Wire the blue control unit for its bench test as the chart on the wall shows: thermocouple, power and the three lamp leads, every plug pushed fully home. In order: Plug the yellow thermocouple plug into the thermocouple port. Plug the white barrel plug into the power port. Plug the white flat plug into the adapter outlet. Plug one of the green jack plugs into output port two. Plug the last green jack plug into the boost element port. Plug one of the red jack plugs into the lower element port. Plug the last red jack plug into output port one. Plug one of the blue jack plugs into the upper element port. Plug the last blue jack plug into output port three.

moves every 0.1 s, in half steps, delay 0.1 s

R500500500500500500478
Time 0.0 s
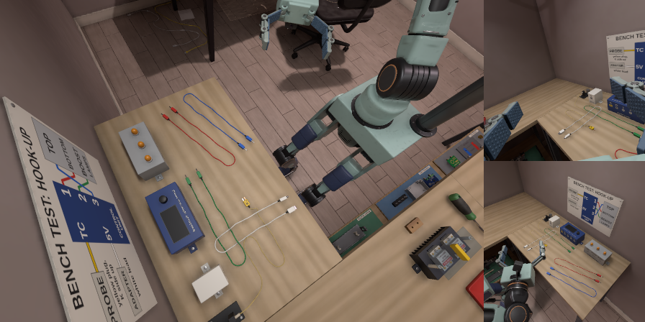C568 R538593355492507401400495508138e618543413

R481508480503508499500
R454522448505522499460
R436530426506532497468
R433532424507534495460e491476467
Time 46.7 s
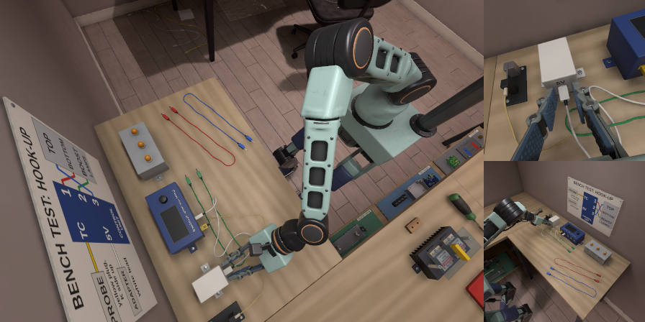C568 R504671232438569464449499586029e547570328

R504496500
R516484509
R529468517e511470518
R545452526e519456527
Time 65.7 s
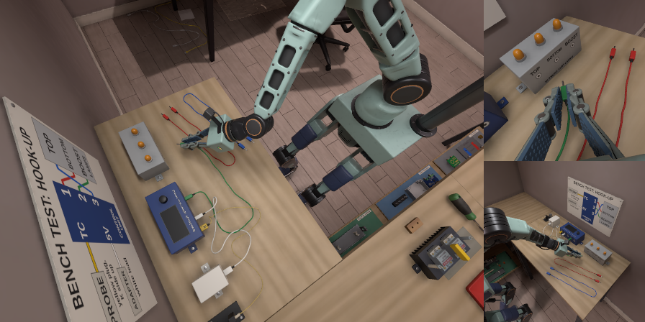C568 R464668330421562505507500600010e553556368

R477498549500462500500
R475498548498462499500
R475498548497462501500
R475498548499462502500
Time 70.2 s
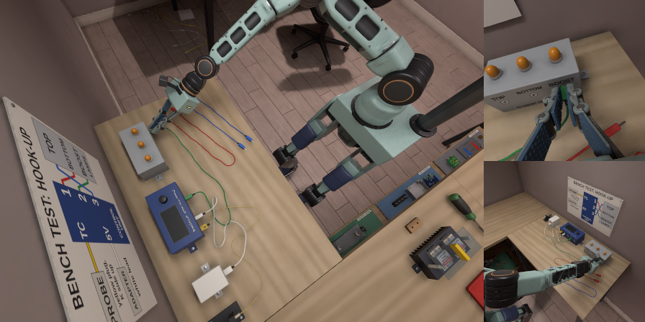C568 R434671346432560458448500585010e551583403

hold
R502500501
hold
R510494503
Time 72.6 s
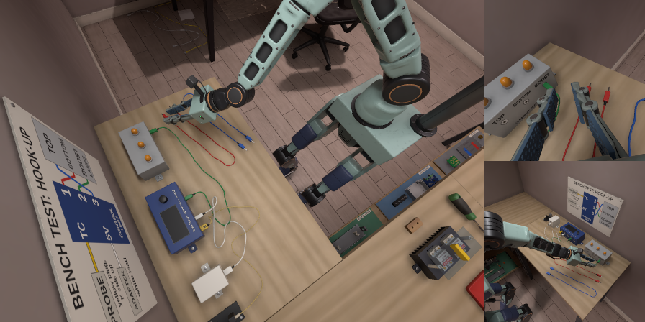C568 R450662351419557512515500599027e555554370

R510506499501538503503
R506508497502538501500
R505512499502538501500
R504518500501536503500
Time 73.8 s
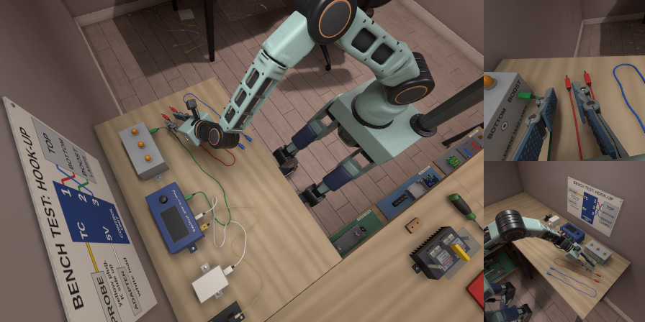C568 R450672353435555552562500578030e543569352

R469528533
R470526531
R477524524500502500500
R481522517
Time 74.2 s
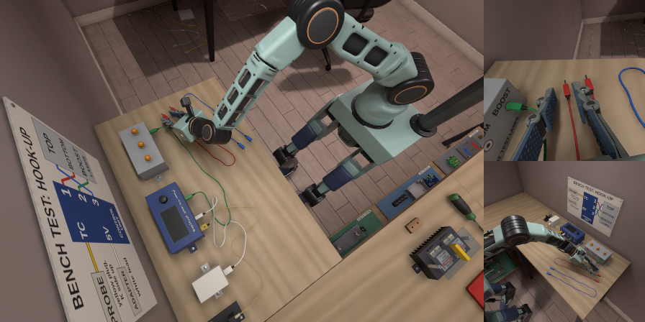C568 R444677359435555552562500578030e540575355

R488522509
R493518508e493518508
R498510503e497510510
hold
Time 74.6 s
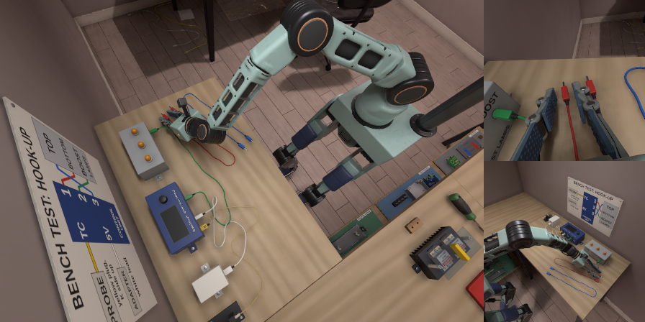C568 R441681362435555552563500578030e538579356

hold
hold
R500506500501500498470
hold
hold
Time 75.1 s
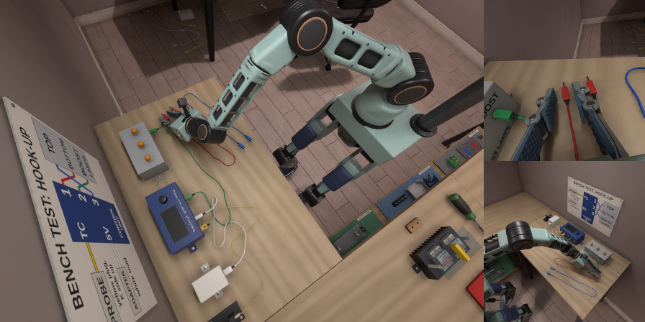C568 R441681361435555552563500578028e538580356

hold
hold
hold
hold
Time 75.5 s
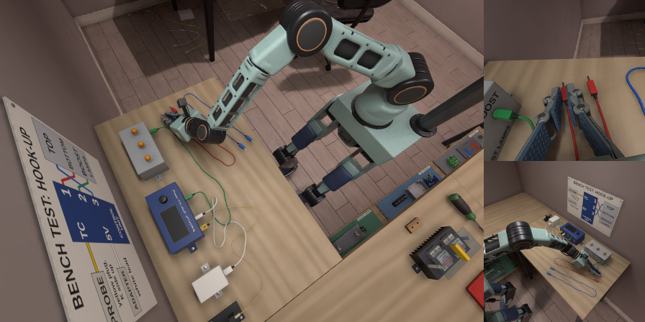C568 R440682361435555552563500578010e538580356

hold
R517490491
R530476480
R525452477500494500500
R513444485498488499500
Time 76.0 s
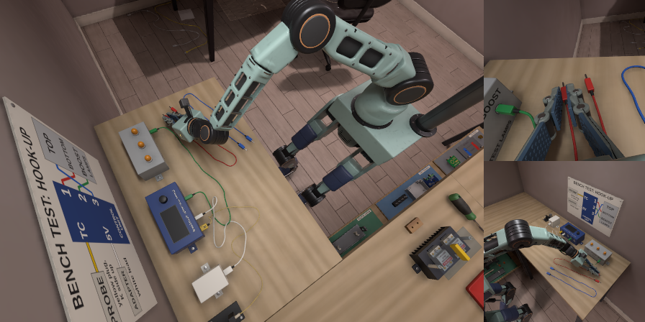C568 R444679360435555552562500578010e539577356

R509458489498478499500
R510476487500470500500
R512488484500466500500
R512492484500464500500
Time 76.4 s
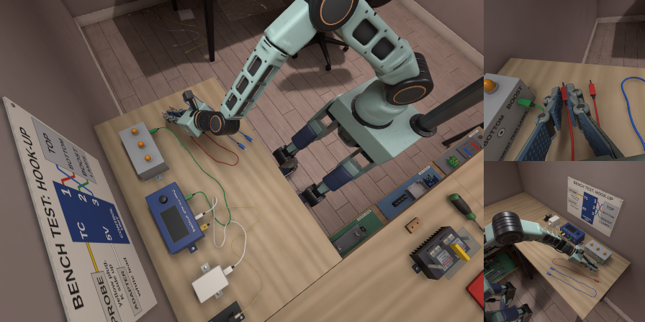C568 R446670356427555541549500587010e545565359

R512496484498464499500
R512498484498464499500
R513498482500464500500
R513500482500464500500
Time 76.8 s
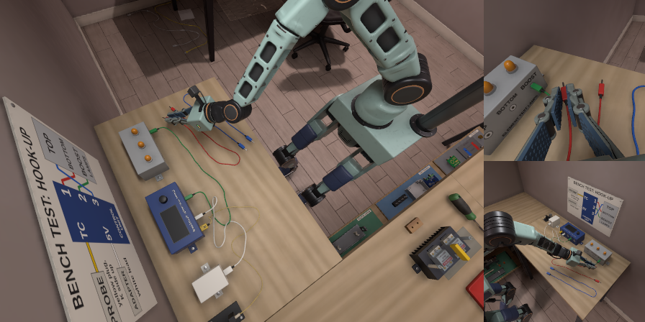C568 R449669353419555520524500597010e550560367

R512500484498464499500
R512498484498464499500
R513498482499464502500
R513500482499464502500
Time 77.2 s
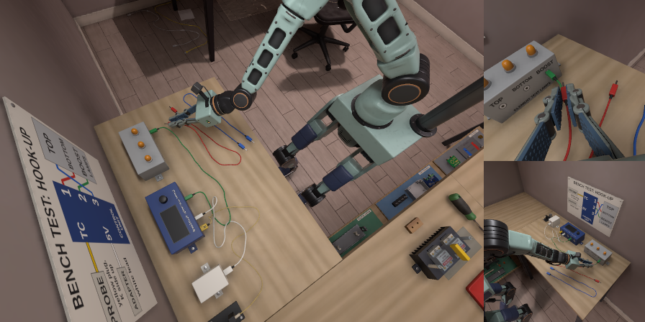C568 R451668349417555498497500600010e553559378

R511500481497464501500
R511502481498462499500
R509502480500462500500
R506504478499464502500
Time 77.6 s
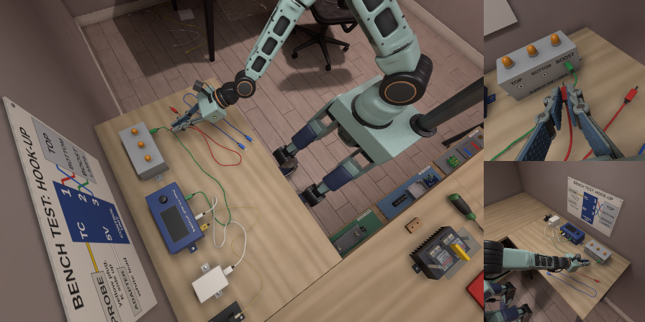C568 R454668345420555475470501596010e557563393

R493512475497470501500
R482520476497476501500
R473518475500486500500
R471512479
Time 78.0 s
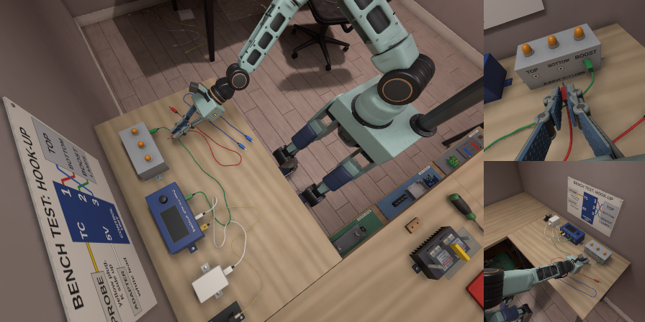C568 R453670340428554457450501586010e558575407

R482504487
R495502497
hold
hold
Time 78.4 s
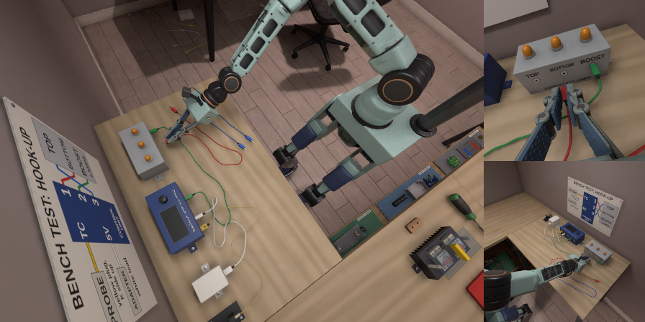C568 R449672337429554456448501585010e555578406

R491498499499500502500
R482496499
R480498498499502502500
R482498494
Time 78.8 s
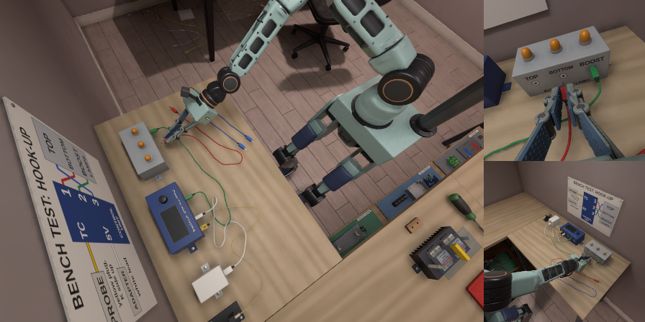C568 R447671337428554456448501585010e555580406

R488498493
R488498493
R488500493
R488500493
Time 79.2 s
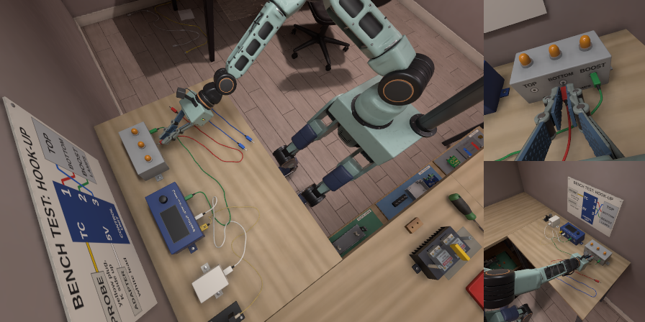C568 R444671335428553456449501586010e553580404

R491498495
hold
hold
hold
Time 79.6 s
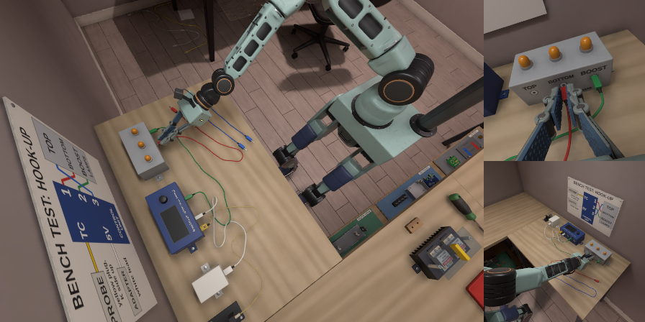C568 R443671335428554456449501586010e552580403

R490498494
R483496490498500503500
R479494488
R476494486499500506500
R474492485
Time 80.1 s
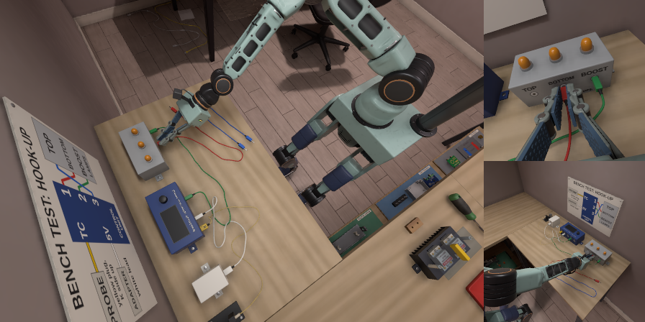C568 R442671334428554456448501586010e552581402

R474492485
hold
hold
R483492490
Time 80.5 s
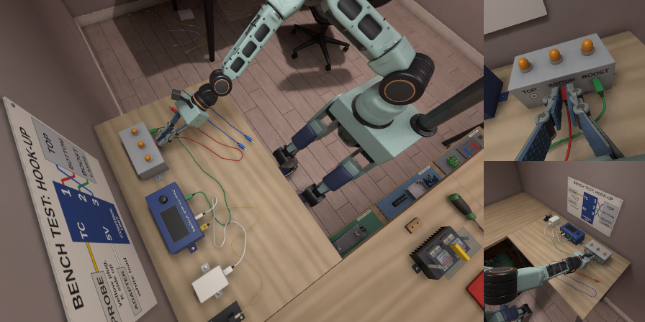C568 R441671334428554456448501586010e551581401

R490494494498500503500
R495496497
R500498500499500502500
R500498500
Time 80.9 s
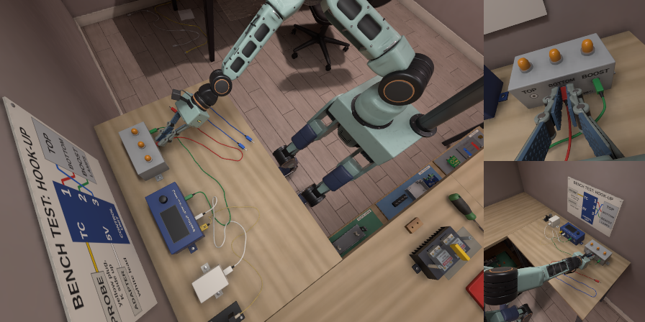C568 R441671334428554456448501586010e551581402

hold
hold
R500498500500500500514
hold
R502500501
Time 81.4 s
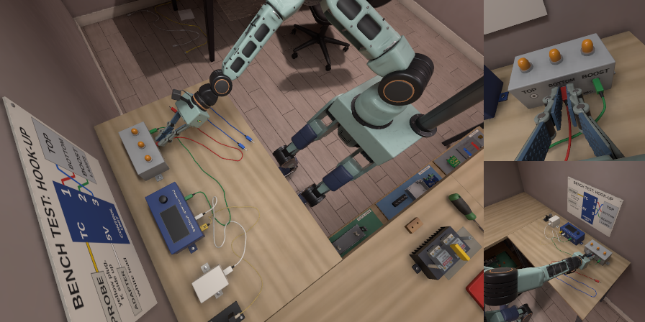C568 R441671334428553456448501586012e551581402

hold
R509494505
R523478513
R540462523
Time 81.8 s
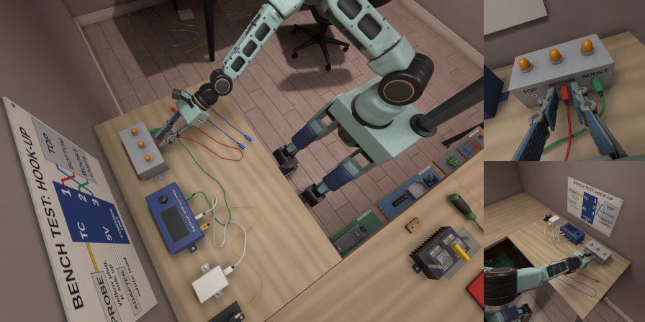C568 R442670334428553456448501586024e552581403

R549450531
R543456525
R523478513500500500500
hold
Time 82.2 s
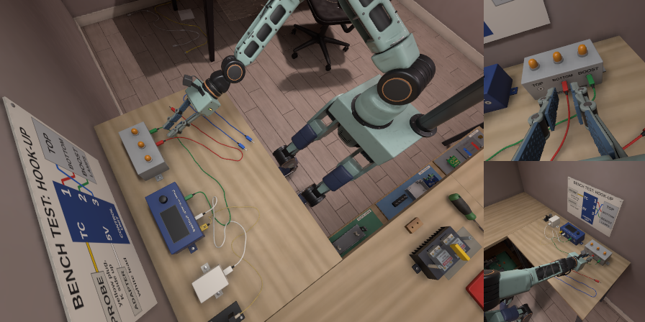C568 R451661340427553456449500586024e561571408

hold
hold
R503500506500514500500
R505500515500528500500
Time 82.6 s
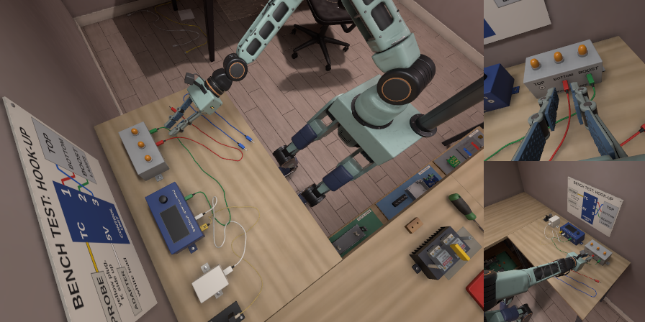C568 R452661340428553456449501586024e562571408

R509500517501534498500
R509500521501536498500
R507500520501536498500
R508500518501536498503
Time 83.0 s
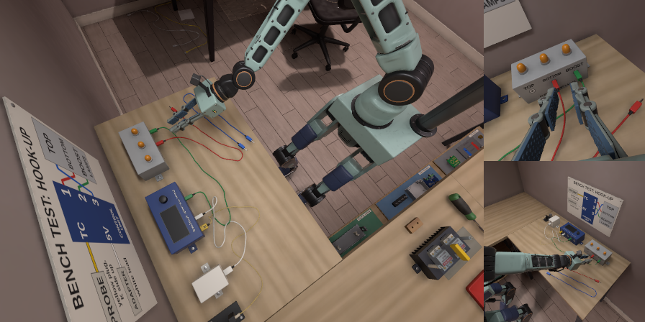C568 R454661343420554474470501595024e560559394

R508500518501536498500
R508500518501536498500
R508502518501536498500
R509502517501536498500
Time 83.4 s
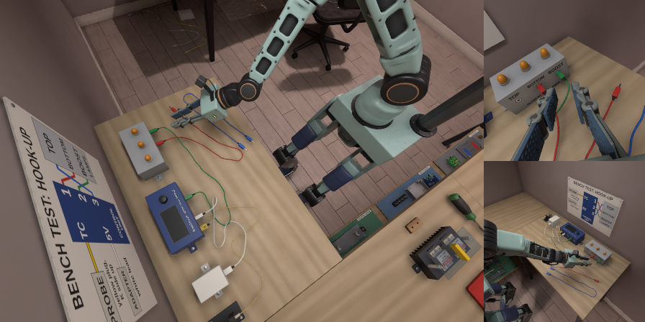C568 R455661348416555495496502600027e558553379

R509502517501536498500
R508500518501534498500
R508502518501534498500
R510504519501536498503
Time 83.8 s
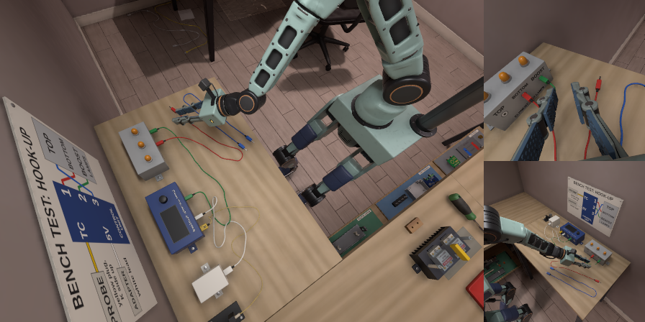C568 R457662352419556517522502598027e557552368

R508506518501536498503
R507508520501534498500
R506510522501534498500
R504516521501534498500
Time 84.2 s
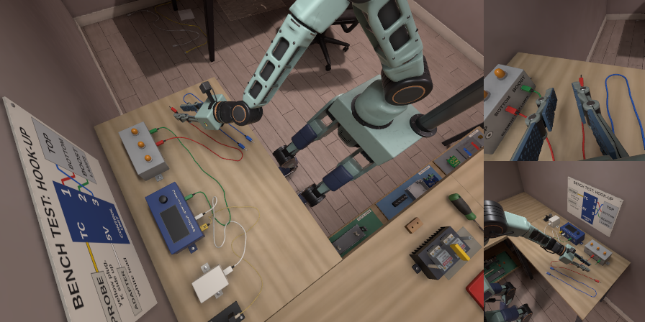C568 R459663356427557538547501588030e554554360

R494534522500524500500
R484548523500514500500
R487534515500506500500
R495510504
